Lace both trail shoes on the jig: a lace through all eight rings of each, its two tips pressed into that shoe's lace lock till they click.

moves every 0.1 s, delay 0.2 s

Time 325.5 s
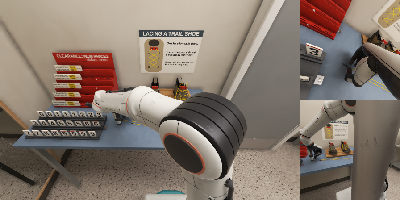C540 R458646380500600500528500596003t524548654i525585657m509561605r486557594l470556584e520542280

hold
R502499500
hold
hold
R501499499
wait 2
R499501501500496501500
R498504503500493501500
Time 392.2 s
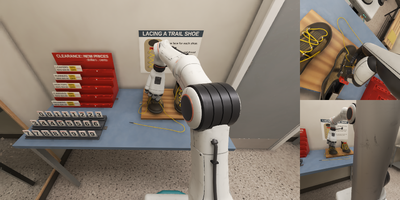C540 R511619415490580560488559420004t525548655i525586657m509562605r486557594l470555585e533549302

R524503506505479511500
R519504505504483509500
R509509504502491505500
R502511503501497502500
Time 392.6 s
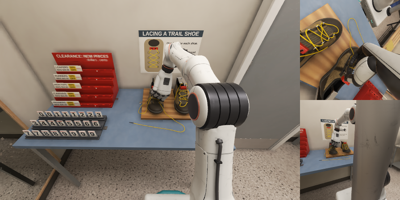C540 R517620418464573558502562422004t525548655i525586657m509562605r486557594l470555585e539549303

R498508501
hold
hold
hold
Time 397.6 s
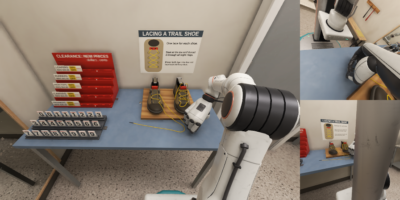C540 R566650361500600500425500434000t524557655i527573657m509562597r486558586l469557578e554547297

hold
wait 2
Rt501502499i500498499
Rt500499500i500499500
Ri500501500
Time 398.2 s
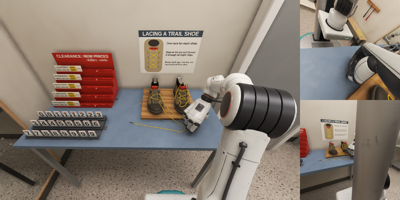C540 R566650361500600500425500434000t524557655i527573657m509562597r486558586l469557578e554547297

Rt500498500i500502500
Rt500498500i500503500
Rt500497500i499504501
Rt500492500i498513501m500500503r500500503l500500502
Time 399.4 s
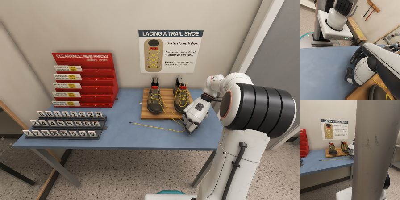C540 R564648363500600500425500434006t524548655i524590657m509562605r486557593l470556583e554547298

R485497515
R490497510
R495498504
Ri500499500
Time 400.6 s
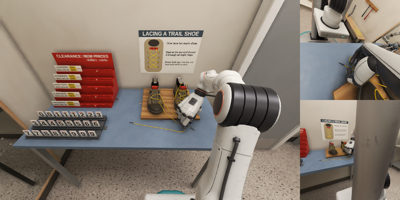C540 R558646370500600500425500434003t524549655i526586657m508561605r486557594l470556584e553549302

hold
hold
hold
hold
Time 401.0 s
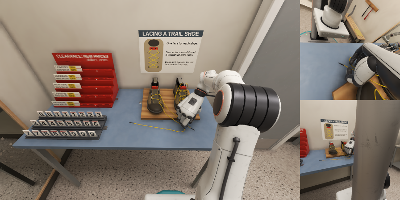C540 R558646370500600500425500434003t524549655i526586657m508561605r486557594l470556584e553549302

hold
hold
hold
hold
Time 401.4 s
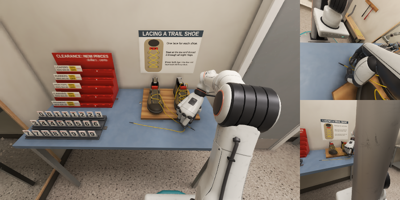C540 R558646370500600500425500434003t524549655i526586657m508561605r486557594l470556584e553549302

hold
hold
hold
hold
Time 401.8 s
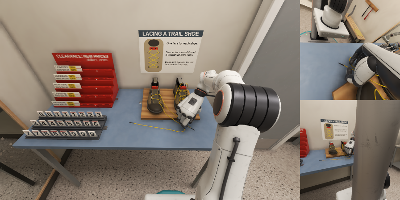C540 R558646370500600500425500434003t524549655i526586657m508561605r486557594l470556584e553549302

hold
hold
hold
hold
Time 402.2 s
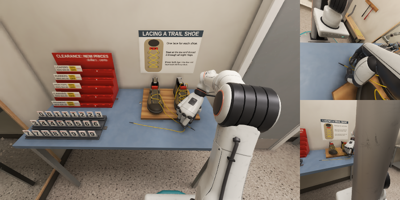C540 R558646370500600500425500434003t524549655i526586657m508561605r486557594l470556584e553549302

hold
hold
hold
hold
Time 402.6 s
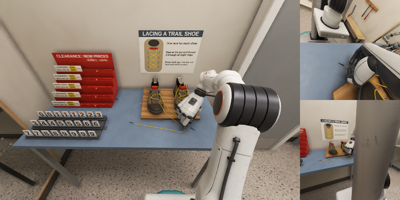C540 R558646370500600500425500434003t524549655i526586657m508561605r486557594l470556584e553549302

R507503492500493500500
R513505486500488500500
R510504490500492500500
R503503495
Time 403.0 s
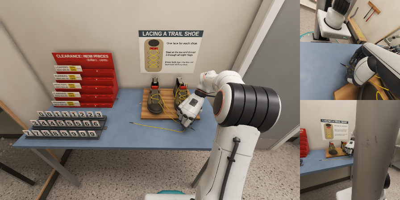C540 R561648367500600500431500427003t524549655i526586657m508561605r486557594l470556584e553549301

R500503498
R500503499
R500503500
R500504500
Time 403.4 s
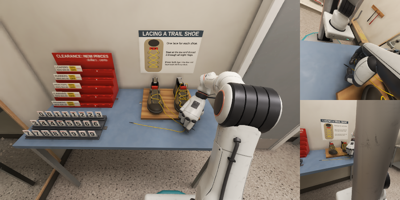C540 R562649366500600500433500426003t524549655i526586657m508561605r486557594l470556584e553549301

hold
hold
R501502499i499500501
hold
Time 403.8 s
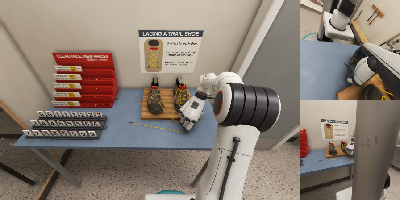C540 R561650366500600500433500426003t524549655i526585656m508561605r486557594l470556584e553549302

hold
Rt500504500i500496501
hold
Rt500504500i500496501
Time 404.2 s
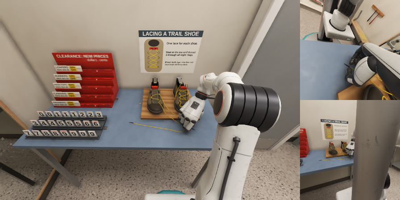C540 R561650366500600500433500426002t524549655i525584656m508561605r486557594l470556584e553549302

Rt500503500i500496501
Rt500503500i500496501
Rt500503500i500496501
Rt500504500i500496501
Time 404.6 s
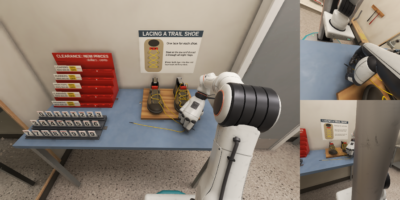C540 R561650366500600500433500426000t524554655i526579656m508561605r486557594l470556584e553549302

Rt500504500i500496501
Rt500499500i500499501
Rt501506496i501494497m500501498r500500498l500500499
Rt502514492i502487493m500500496r500500496l501500496
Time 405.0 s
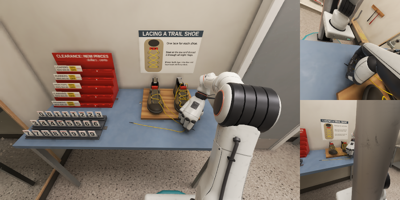C540 R561650366500600500433500426000t524557655i526576656m509561605r486557594l470556584e553549302

Rt503519490i504482490m500500495r500500496
R500500500t503519490m500500495r500500496l501501496
R500497500m500500495r500500496l501501496
R502492498t503519489i504482489m500500496r500501496
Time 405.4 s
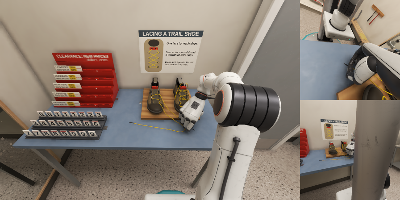C540 R561650366500600500433500426000t524558654i526575656m509562599r486557589l470556580e553549302

R504486496t503520489m500500496r500501496l500501497
R504487496m500500496r500501496l500501497
R501493498m500500496r500501496l500501497
Ri504481488m500501496r500501496l500501497
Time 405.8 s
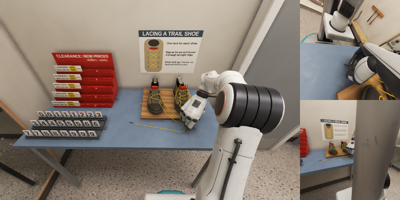C540 R563645365500600500433500426000t524558655i526575657m509562594r486557584l470558576e553548300

R500500499
Rm500502498r499502498l500501498
R502494495505500500500
R505484489515500500500
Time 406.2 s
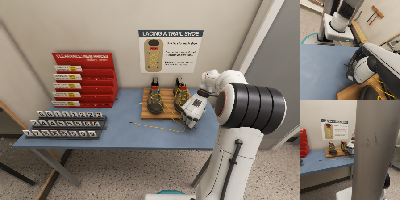C540 R563645365500600500433500426000t524558655i527575657m509563590r486559580l469559573e553548300

R508476484523500499500t503520488r500502499
R509475482525500499500
R508477484524498499500
R504480491518492497500
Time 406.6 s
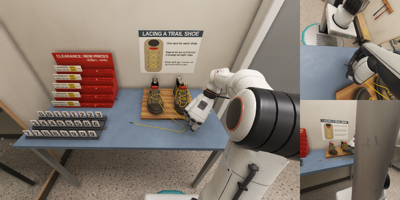C540 R566637361501596529433522429000t524558655i527575657m509564589r486561579l469559572e547539277

R498483498511485493500
R492486507504475487500
R487486513501465481500
R484486517500460478500
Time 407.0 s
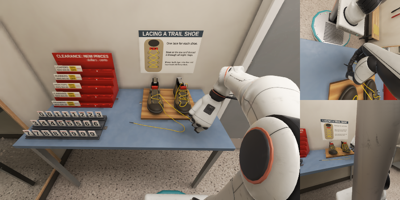C540 R565629361501588548455543422000t524558655i527575657m509564589r486561579l469559572e541537263

R484486518500459477500
R485486520499458477500
R486487522498459478500
R485488525496459478500
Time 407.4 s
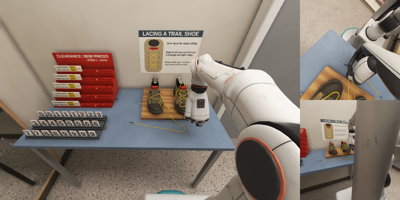C540 R559623369500588548524547415000t524558655i527575657m509564589r486561579l469559572e540537263

R485489527495459478500
R485491530494459477500
R486491531493460478500
R486492532493459478500
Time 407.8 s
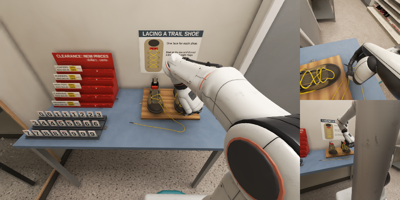C540 R552618380502591541582522448000t524558655i527575657m509564589r486561579l469559572e539537268

R486492532493459479500
R485492533493458480500
R486491533493459482500
R485491533492456482500
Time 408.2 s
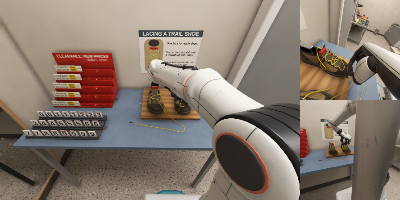C540 R546614394509594532599488507000t524558655i527575657m509564589r486561579l469559572e537538270

R485491533492456484500
R486490533493457486500
R486490532493459487500
R486490528494463488500
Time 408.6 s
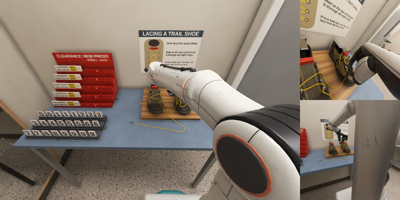C540 R539610409516596525567471568000t524558655i527575657m509564589r486561579l469559572e537538269

R486491523497469490500
R482491514501478493500
R477491507504485495500
R471491500508492497500
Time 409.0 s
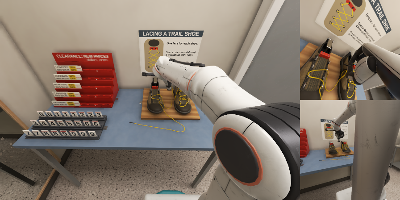C540 R532607419521594526523470592000t524558655i527575657m509564589r486561579l469559572e537538271

R465491496510495499500
R465494494511497499500
R469498494510498499500
R479509495509498499500
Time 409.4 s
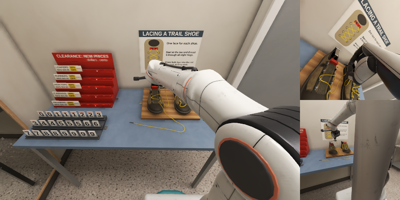C540 R517603419523589540513457589000t524558655i527575657m509564589r486561579l469559572e537537268

R491522497509499499500
R498532498509499499500
R500536499508498499500
R502528501506499500500
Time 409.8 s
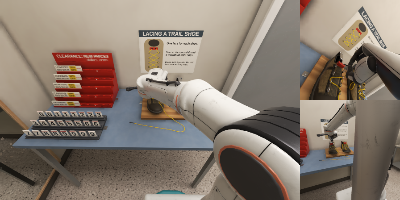C540 R511610418523582552510444583000t524558655i527575657m509564589r486561579l469559572e536538268

R502517503504500500500
R502503508
R502495513
R502493510
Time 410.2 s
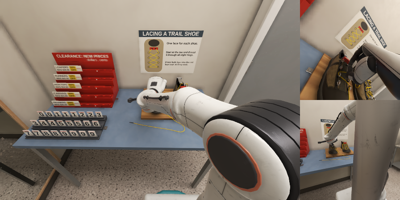C540 R511618420523578558509439579000t524558655i527575657m509564589r486561579l469559572e534538273

R501497503
hold
hold
hold
